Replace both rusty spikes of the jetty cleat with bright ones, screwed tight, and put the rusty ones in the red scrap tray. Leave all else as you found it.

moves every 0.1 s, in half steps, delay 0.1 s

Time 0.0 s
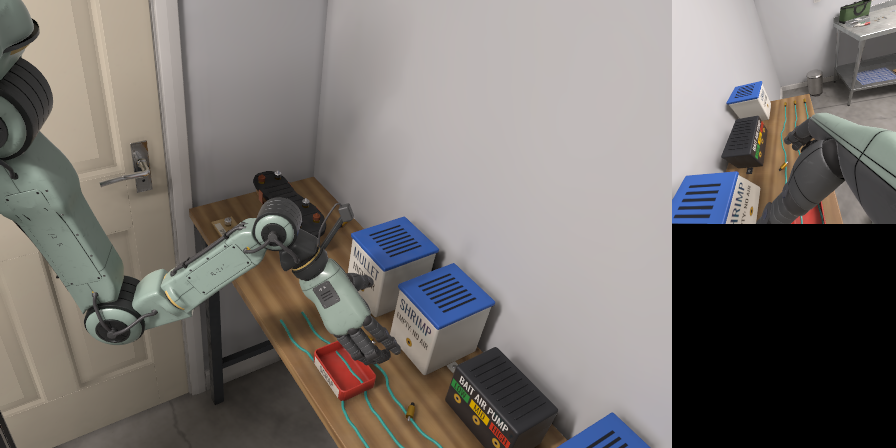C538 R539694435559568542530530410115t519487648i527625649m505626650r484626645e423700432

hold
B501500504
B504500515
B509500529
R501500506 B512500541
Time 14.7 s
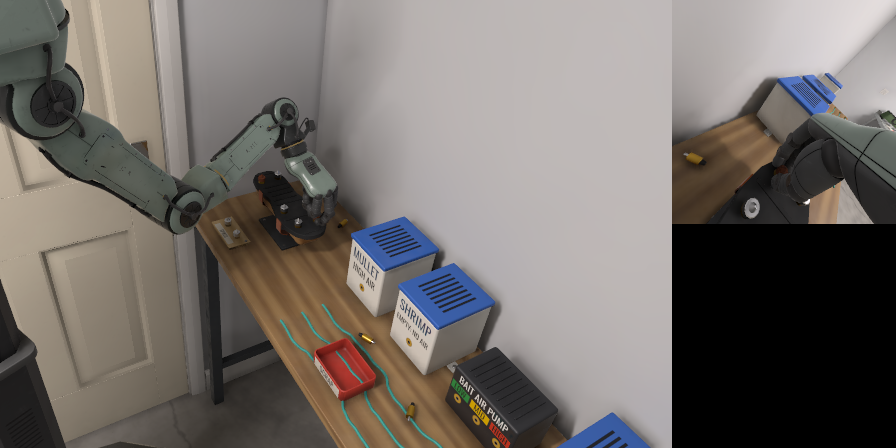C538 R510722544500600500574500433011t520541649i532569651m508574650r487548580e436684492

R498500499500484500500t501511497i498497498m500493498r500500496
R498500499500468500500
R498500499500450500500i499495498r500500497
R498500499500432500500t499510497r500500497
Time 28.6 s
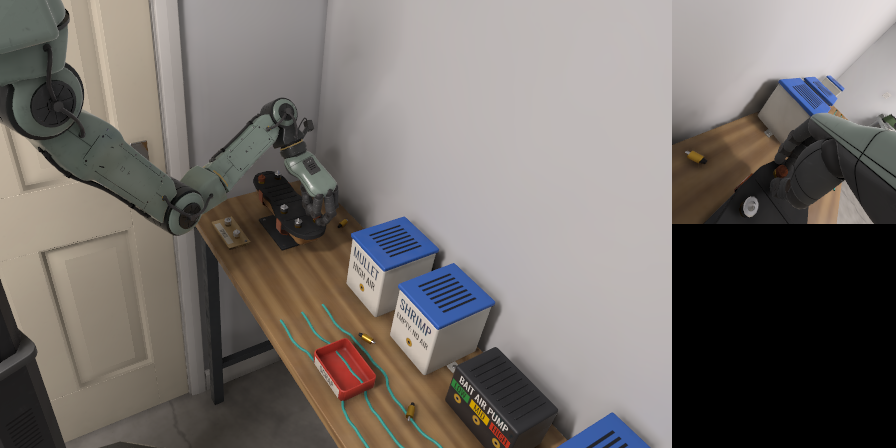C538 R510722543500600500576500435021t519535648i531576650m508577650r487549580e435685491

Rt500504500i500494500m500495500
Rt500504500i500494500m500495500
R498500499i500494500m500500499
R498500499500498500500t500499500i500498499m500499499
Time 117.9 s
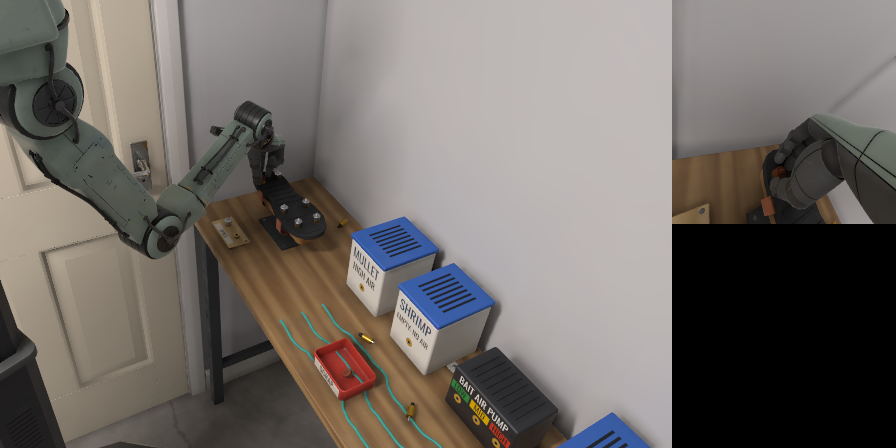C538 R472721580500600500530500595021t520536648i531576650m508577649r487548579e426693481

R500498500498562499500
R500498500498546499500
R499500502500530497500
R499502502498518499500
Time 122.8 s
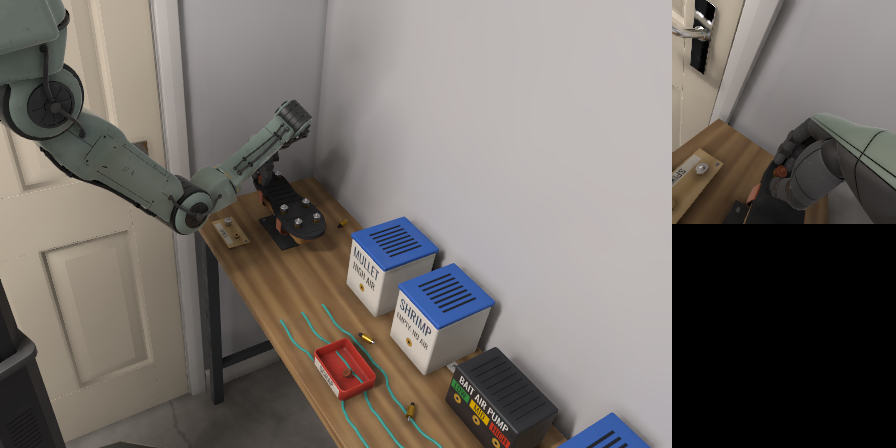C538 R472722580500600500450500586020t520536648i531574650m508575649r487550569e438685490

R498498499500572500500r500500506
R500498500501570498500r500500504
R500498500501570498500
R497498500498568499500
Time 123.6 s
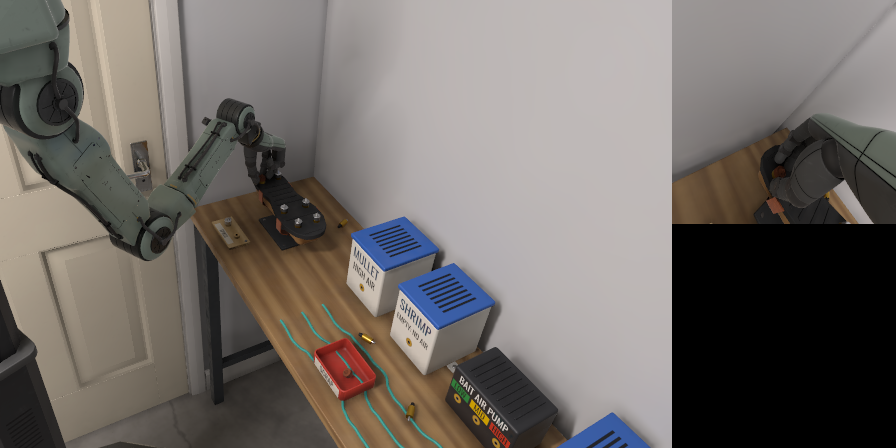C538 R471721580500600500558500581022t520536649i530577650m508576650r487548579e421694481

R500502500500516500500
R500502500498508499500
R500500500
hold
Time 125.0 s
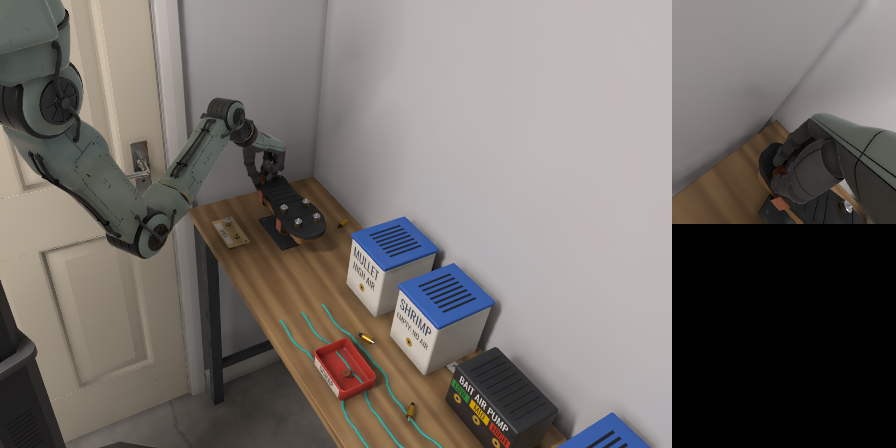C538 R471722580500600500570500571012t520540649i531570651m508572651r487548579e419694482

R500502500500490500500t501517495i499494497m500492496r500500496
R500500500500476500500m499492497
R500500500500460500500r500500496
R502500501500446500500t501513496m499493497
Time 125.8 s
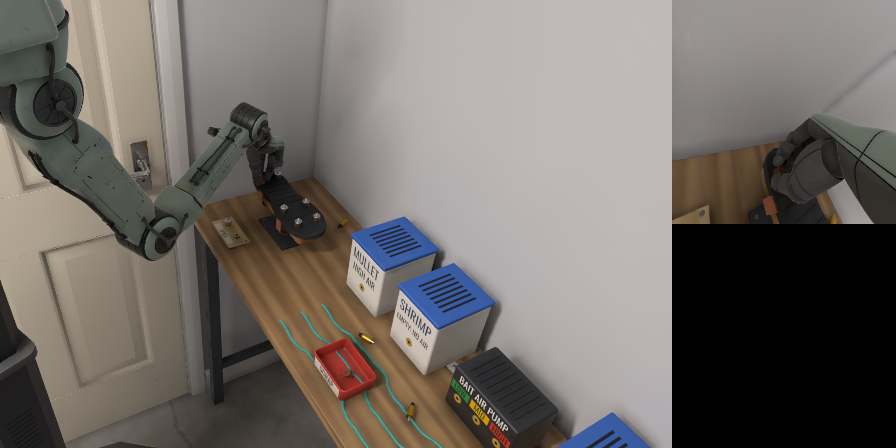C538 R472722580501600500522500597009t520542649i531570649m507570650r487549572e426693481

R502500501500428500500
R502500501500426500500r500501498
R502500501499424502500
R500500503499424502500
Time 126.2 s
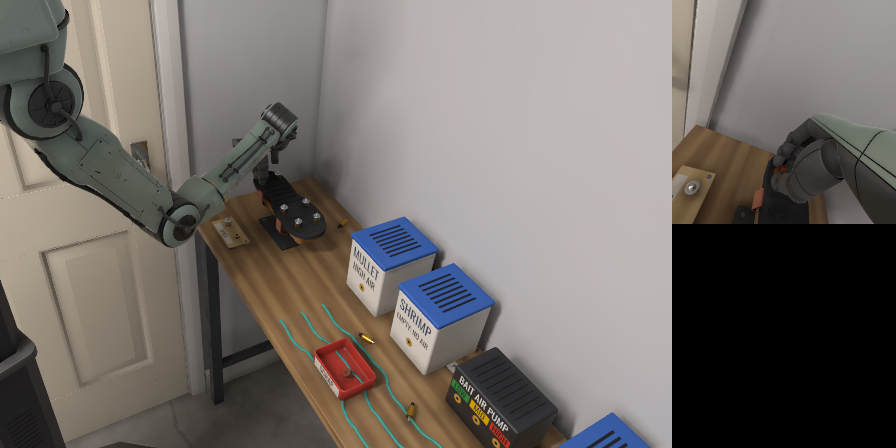C538 R472722580501600500474500597009t520542649i531570649m508570650r487550569e435687487

R500500503499424502500r500502499
R500500503499426502500
R500500503499430502500
R500500503499440502500
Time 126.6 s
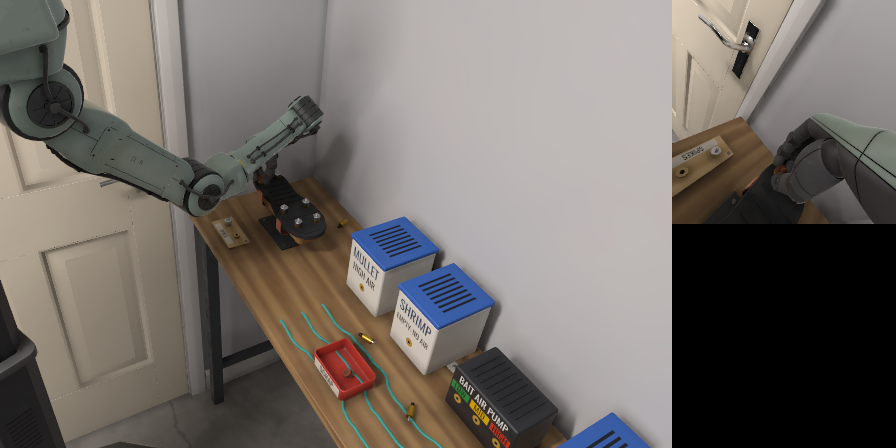C538 R472722580501600500421500561009t521542649i531570649m508570650r487552568e446674499

R499500502500452500500
R499500502498466499500
R499500502497484500500t498514495
hold
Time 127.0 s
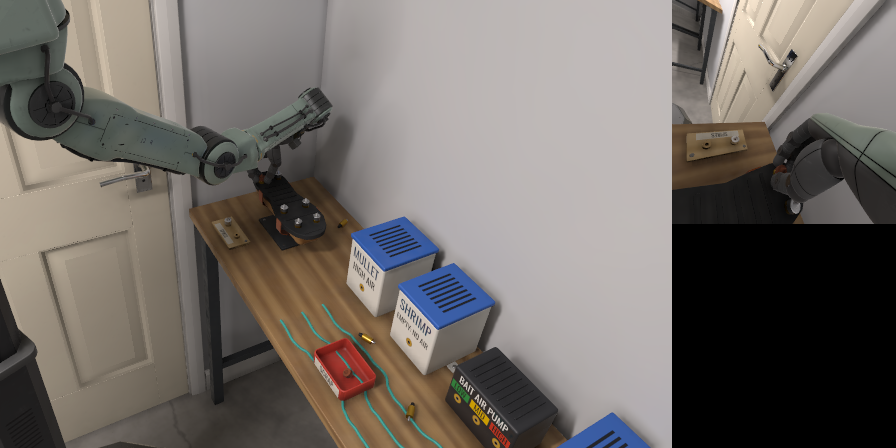C538 R472722580500600501404500527009t521542649i531570650m508570650r487552567e451662508

hold
Rt499512497i499495499m500495498
Rt500504499i500498499m500498499
R499500502500506500500t501500500i500501500m500501500
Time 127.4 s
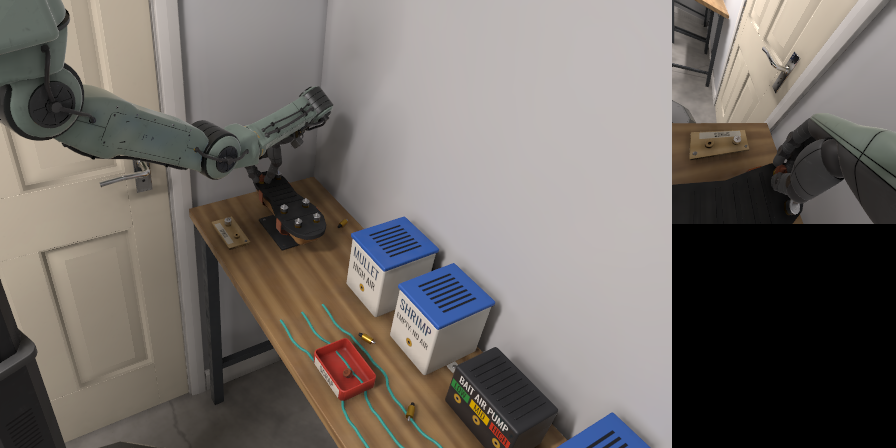C538 R472722580500600500403500526009t521542649i531570650m508570650r487552567e452661509

R499500502500514500500t500499500
R498500499500524500500i500501500m500501500
R498502499500534500500t499500500i500501500m500501500
R500502500500550500500t500498500i500503500m500503500
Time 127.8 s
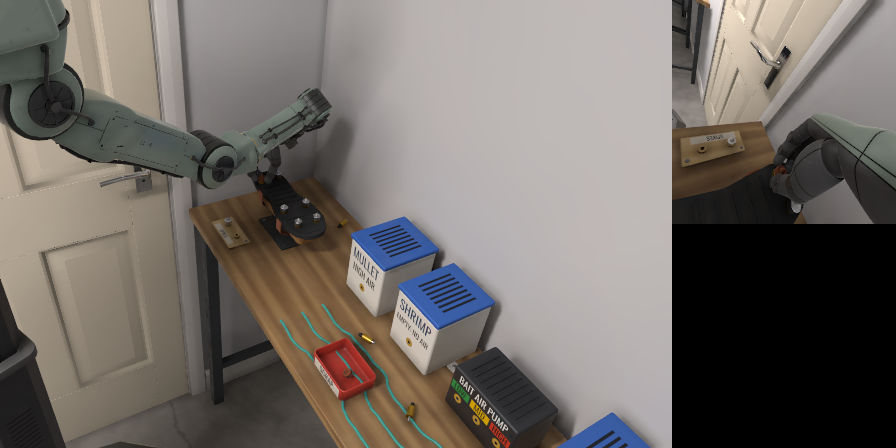C538 R472722580500600500408500539013t521539649i531571650m508571650r487552567e450665506

R500502500500564500500t500495499i500505500m500505500r500499503
R498500499500570500500t499495499r500498506
R497500498501574498500t499497499r500499506
R498500499501574498500t499500500r500499507
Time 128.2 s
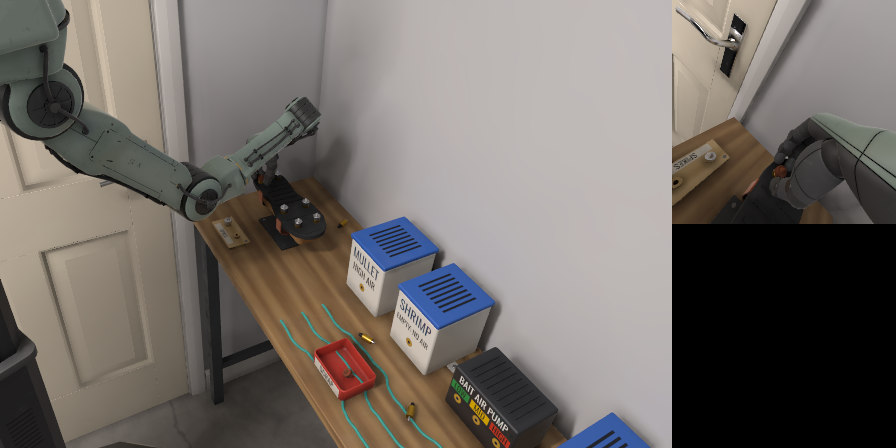C538 R472722581500600500438500578022t520535648i531576650m508576650r487550572e444678496

R498498499500574500500i499500500r500499506
R498498499500574500500r500498505
R498498499500572500500
R499496502500570500500
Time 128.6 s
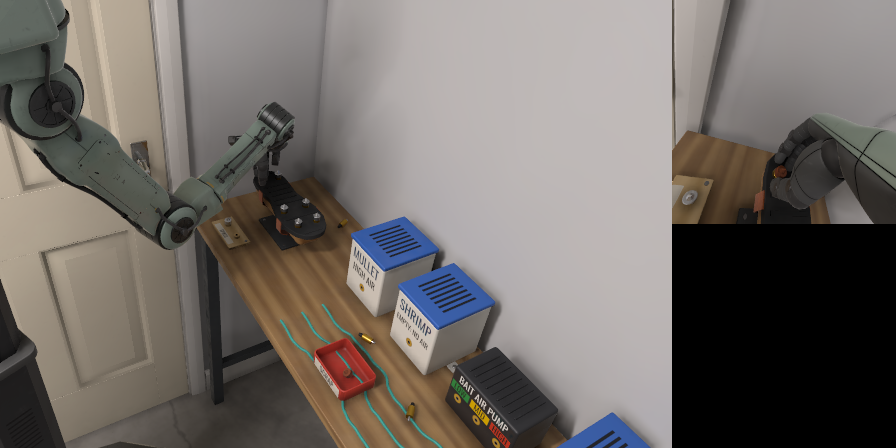C538 R472722580500600500483500599022t520535648i531576650m508576650r487549578e433689485

R500496500500570497500r500500501
R498498499500568497500
R497500500500568500500
R499498502500562500500
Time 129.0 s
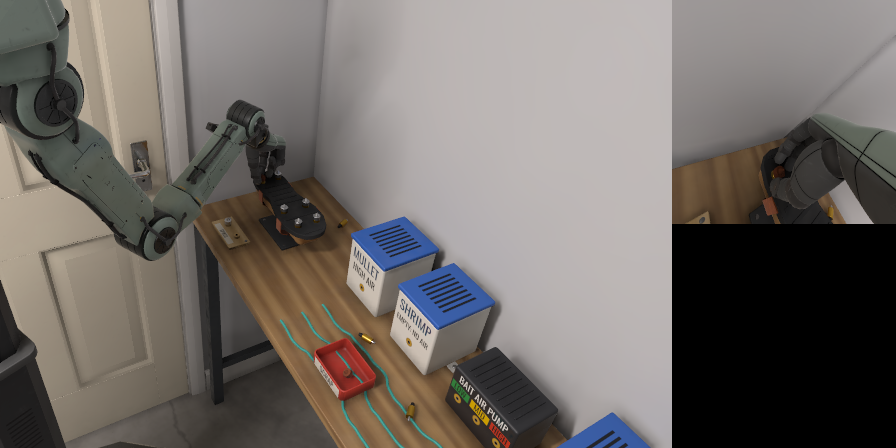C538 R472721580500600500543500590022t519536648i530576650m508576650r487549580e424694481

R499498502498546499500
R499500502498530499500
R499502502498518499500
R500502500498508499500
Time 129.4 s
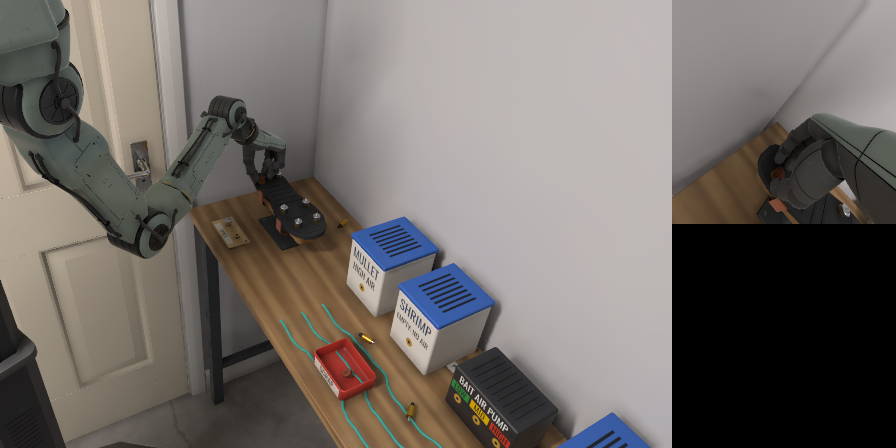C538 R471720580500600501569500572022t519536648i530576650m508576650r487549580e420694482

hold
hold
R500504500m500499500
R500508500t500504500i500497500m500495500
R498508499i500496500
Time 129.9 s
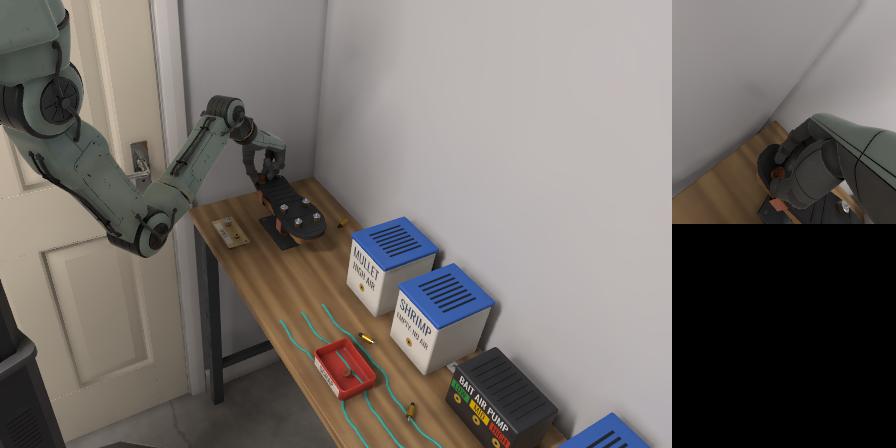C538 R472721580500600500571500571022t519536648i530576650m508576650r487549580e420694483

R498506499t500504500m500495500
Rt500504500i500496500m500495500
R500500500500498500500t500504500i500496500m501500500
R500500500500496500500t500501500i500496500
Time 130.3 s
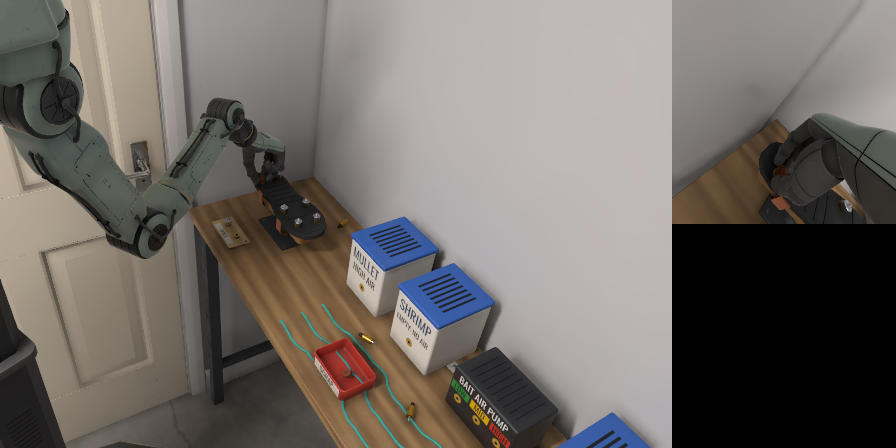C538 R471722580500600500571500571013t520540649i530573650m508572650r487549580e419694482

R500502500500494500500t500503499i500500499m500497499
R500500500500482500500t500508498i499498499m499494498r500500497
R500500500500466500500t501510497i499497499m499493498r500500496
R500500500500450500500
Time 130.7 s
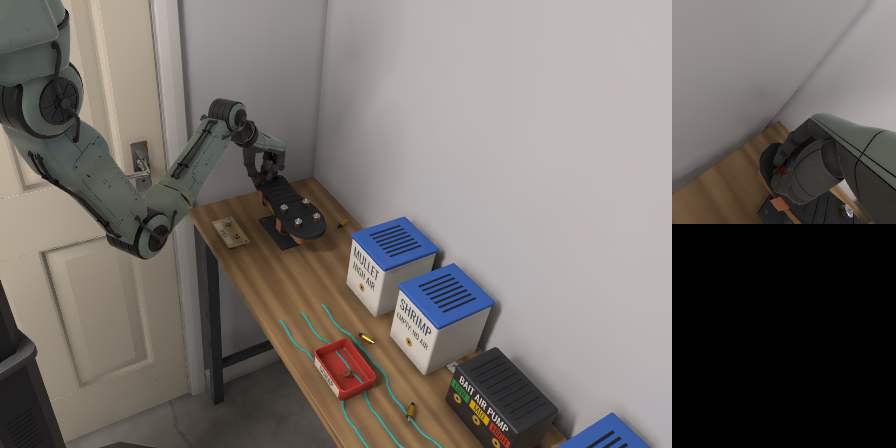C538 R471722580501600500565500576011t520541649i531571649m508571650r487549579e420694481

R501500498499438502500t500510497i500495499r500500497
R502500501500434503500t500511496m500493497r500500497
R502500501502432501500t499512496i499494498m500492497r500500497
R500500500500430500500t500513496r500500497
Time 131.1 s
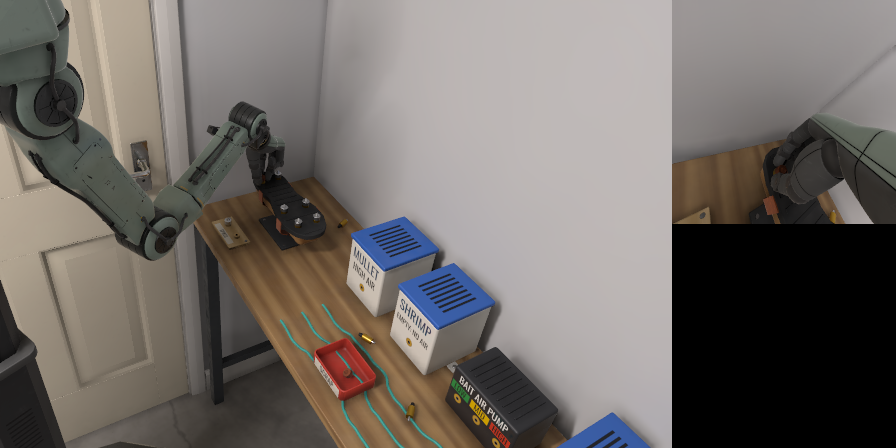C538 R472722580500600500526500597009t521541648i531570650m507570650r487549575e425693481

R500500500500430500500m500493497r500501497
R502500501499428502500r500501497
R502500501499426502500
R502500501500424500500t499513496r500501497
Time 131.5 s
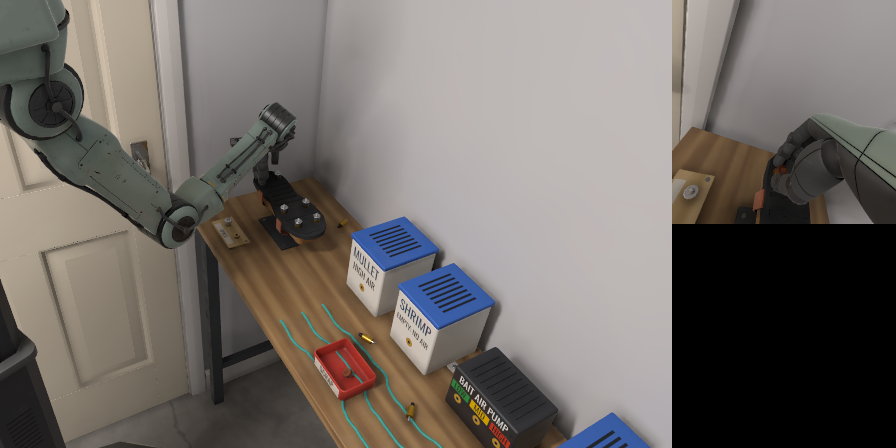C538 R472722580501600500471500596009t521541648i530570650m508569650r487550571e435687487

R502500501500424500500
R502500501499426502500
R500500503499430502500r500501499
R499500502500436500500
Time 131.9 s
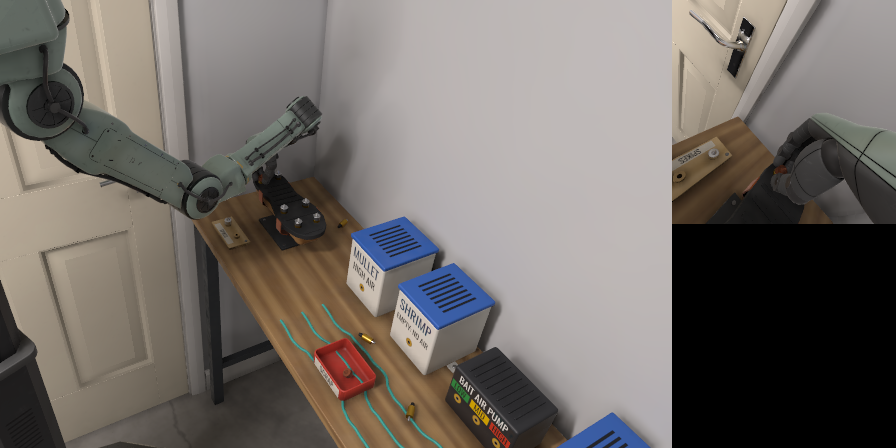C538 R472722580500600500423500564009t521541648i530570650m508569650r487550568e445675498

R499500502500446500500
R499500502498460499500
R499500502498480499500
hold
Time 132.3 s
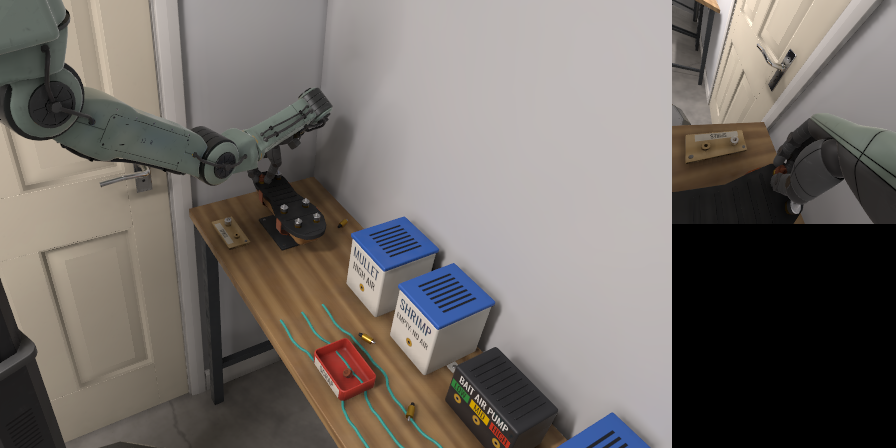C538 R472722580500600501405499531009t521541648i530570650m508569650r487551567e451662508

Rt498512497i499496499m500495498
Rt498513496m500494498
Rt498508498i500497499m500496499
Rt500502499i500499499m500499499
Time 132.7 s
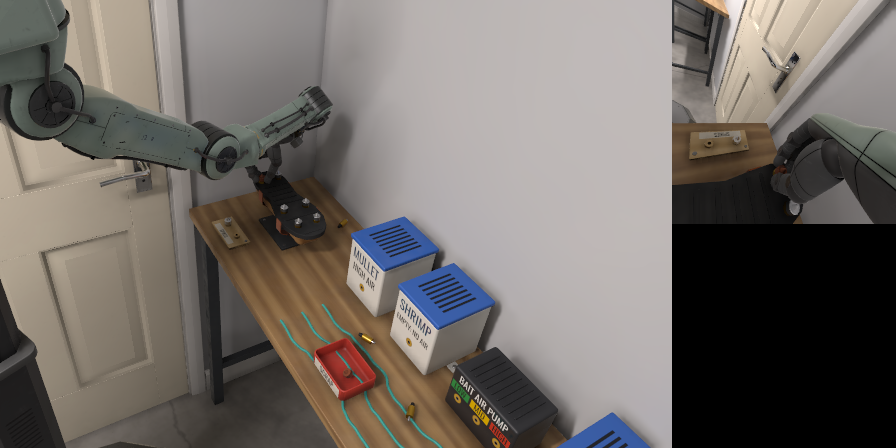C538 R472722580500600500403500526009t521541649i530570650m508569650r487551567e452661509

R499500502500502500500t500499500i500500499m500500499
R500500500500506500500i500501500m500501500
R500500500500514500500t500500499i500501500m500501500
R500500500500524500500t500499499i500501500m500501500
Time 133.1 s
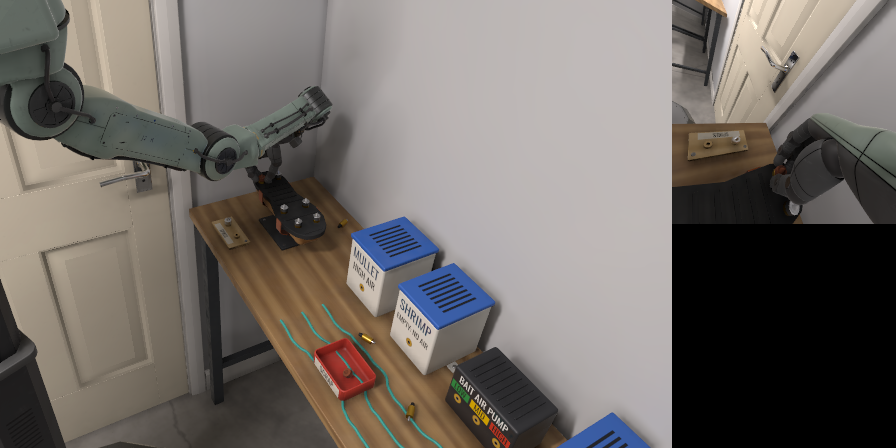C538 R472722581500600500404500528012t521539649i531571649m508570650r487551567e451662509

R498500499500536500500t500497500i500504500m500504500
R500500497500552500500t500496500i499505500m500504500
R501502498500564500500i500503500
R498502499500570500500t499499500i500501500m500503500r500499504
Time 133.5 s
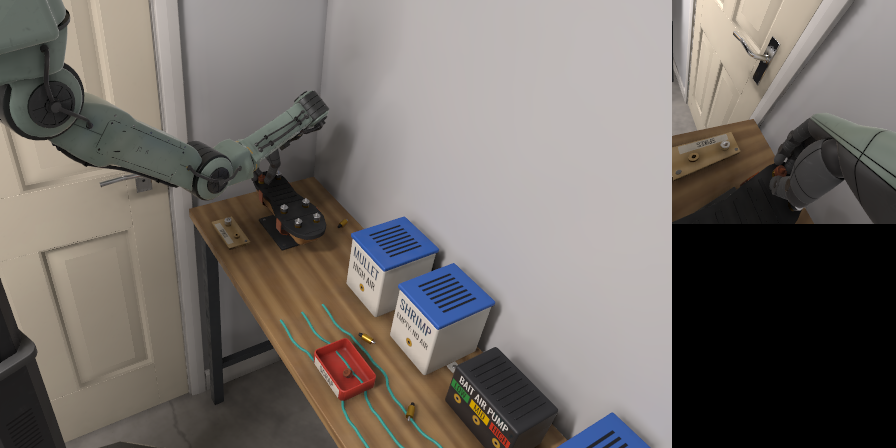C538 R472722581500600500416500554018t521537648i531575649m508574650r487551567e448672501

R498500499500574500500i500501500r500499506
R498500499501574498500r500499506
R498498499501574498500r500499507
R498498499500574500500r500499506
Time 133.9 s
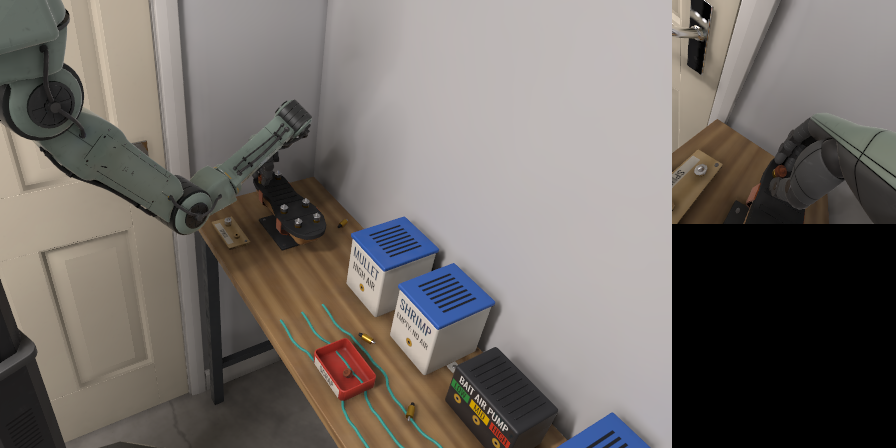C538 R472722580500600500457500590022t520535648i530576649m508576650r487550573e438685489

R498498499500572500500r500499505
R497498500500570500500
R499498502500568500500r500499501
R499498502500568497500
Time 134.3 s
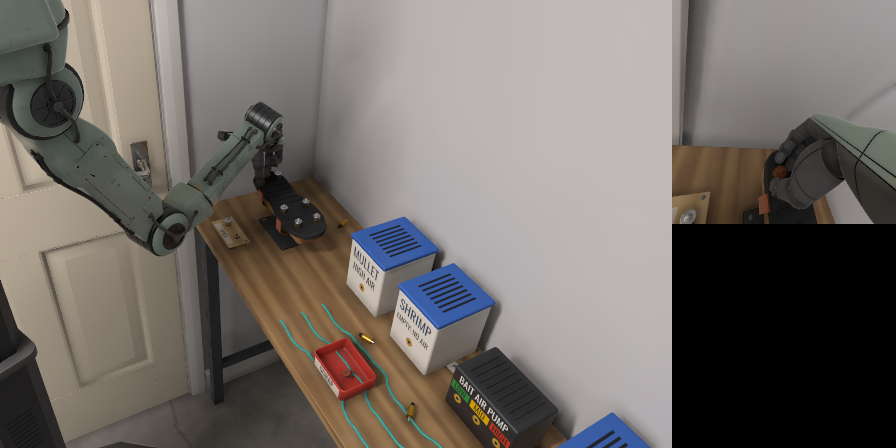C538 R472721580499600500506500600022t520536648i530577649m508576650r487549579e428692482

R499498502500568497500
R499498502498560499500
R499498502498546499500
R499500502498530499500
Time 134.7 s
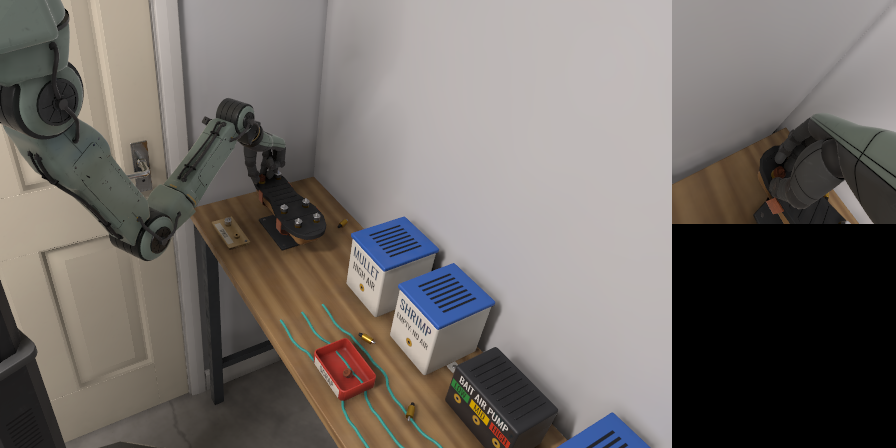C538 R472721580500600501559500581022t520536648i530577649m508576650r487548579e421694481

R500502500498516499500
R500502500500506500500
R500500500500502500500
hold
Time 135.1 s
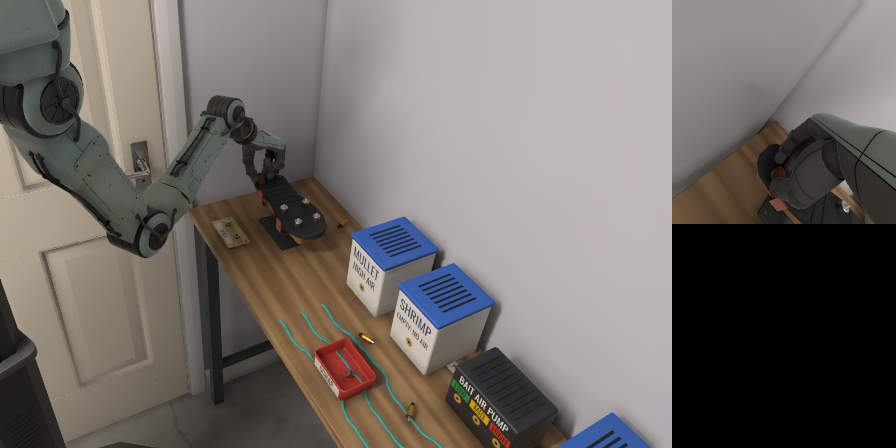C538 R471721580500600500571500571022t520536648i530577649m508576650r487548579e420694482

hold
hold
R500504500t499502501i500499501m500496500
R500508500t499504501i500497501m500495500
R498508499t499505500i500496500m500495500
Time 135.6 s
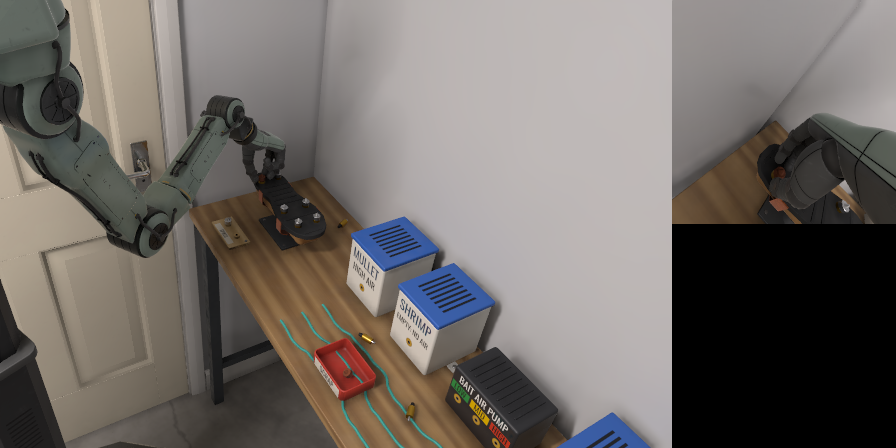C538 R472721580500600500571500571022t520536648i530577649m508576650r487548579e420694482

R500506500500498500500t500507500i500494500m500494500
Rt500507500i500494500m500499500
Rt500501500i500495500
R500502500500498500500t500504499i500498500m500498499
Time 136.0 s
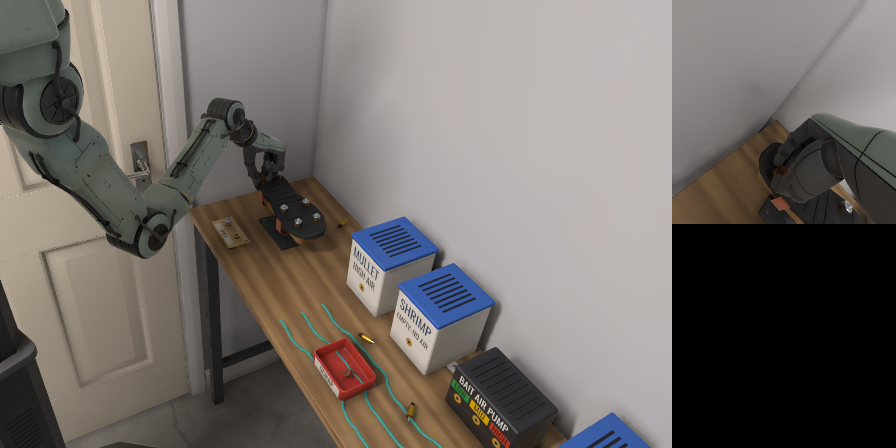C538 R472722580500600500570500571012t519540650i530571650m508571651r487548579e419694482

R500502500500494500500t501509497i500497498m500494498r500500499
R501502498500480500500t501513496i499495498m500492497r500500496
R501500498500466500500t501514496
R500500500500452500500i499494498r500500496
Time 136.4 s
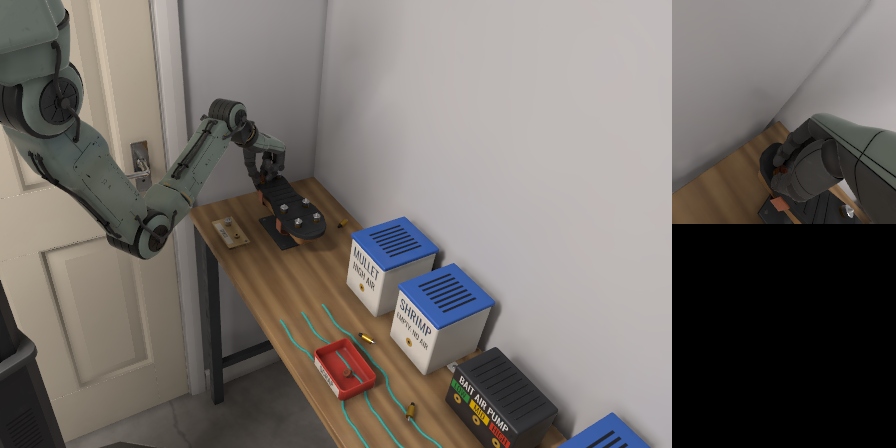C538 R471722580500600500565500576010t520541649i531570650m508570650r487548578e420694481

R502500501500438500500t500515495i499493497m500492496r500500497
R502500501499432502500t500516495r500500497
R502500501500432503500m500492497r500500497
R500500500502430501500r500501497
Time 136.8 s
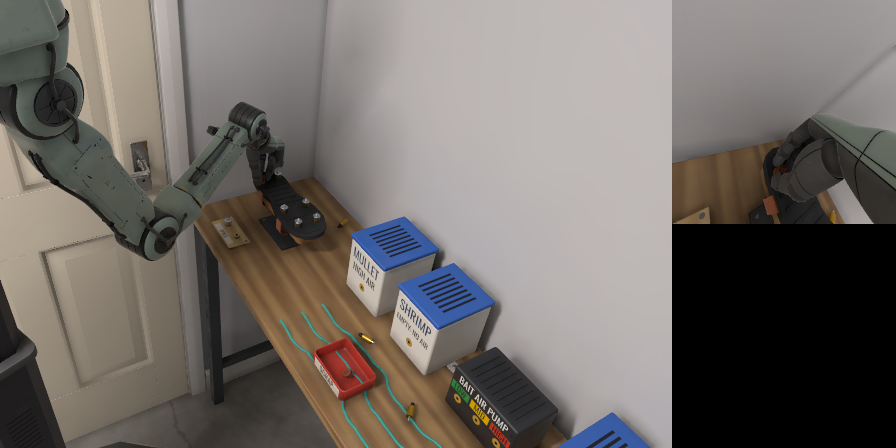C538 R472722580501600499526501597009t520542649i531570650m508570650r487548573e425693481

R500500500500430500500r500501497
R502500501500428500500
R502500501499426502500r500501498
R502500501499424502500
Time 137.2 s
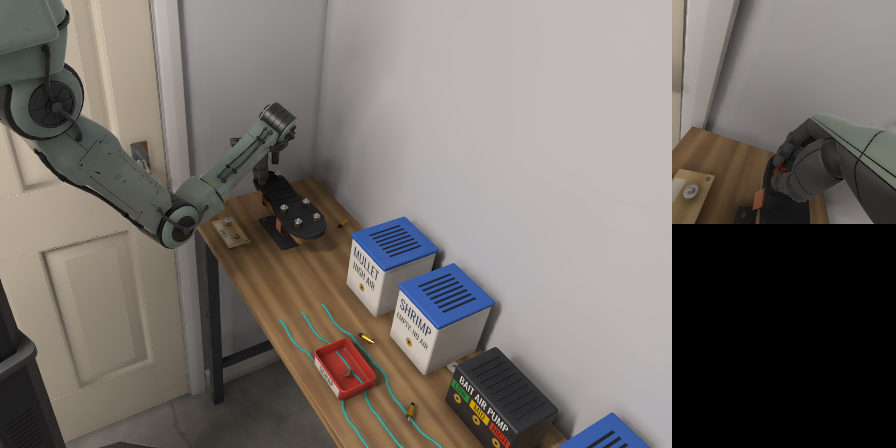C538 R472722580501600500471500596009t520542649i531570649m508570650r487549570e435687487

R502500501499424502500
R499500502500426500500r500502498
R499500502500430500500
R499500502499436502500
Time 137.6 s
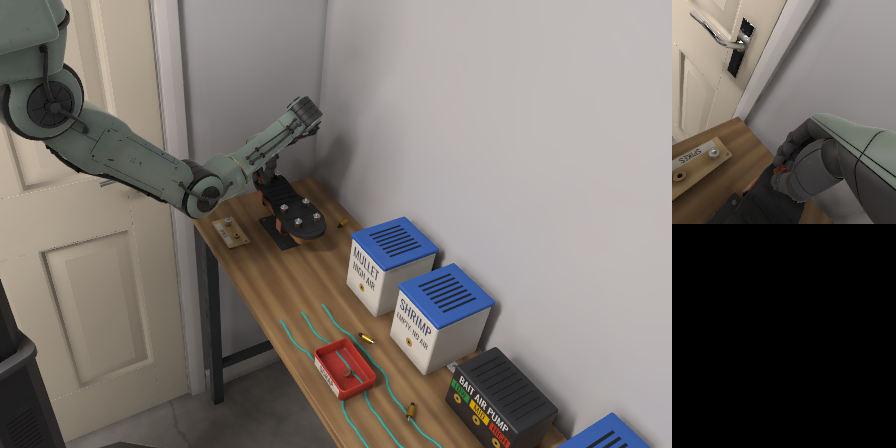C538 R472722580500600500423500564009t521542649i531570649m508570650r487550568e445675498

R499500502499448502500
R499500502500462500500
R500500500498480499500
R498500499498494499500
